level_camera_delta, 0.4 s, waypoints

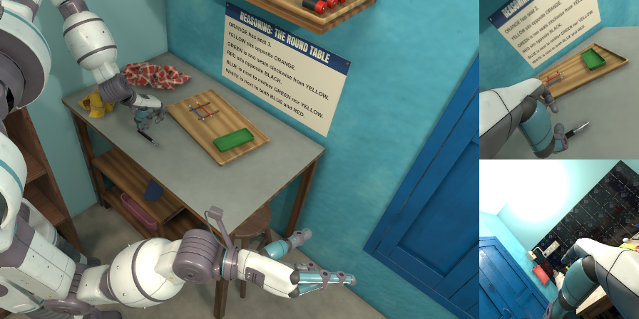R 219 659 383, 92 9 38, 39 -29 -87, 83, tips 21 -14 152, 22 125 154, 8 54 93. L -263 1027 1145, 0 100 1, -68 0 -74, 14, tips 24 -34 133, 26 -83 135, 8 -54 93. Base. Camera 1110, 6 72 69, 100 -8 0

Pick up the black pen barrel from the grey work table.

R500500500500500500499t500500500i500504498m500500500 L493587498500499500499t500501500i500500500m500500500 B500500500
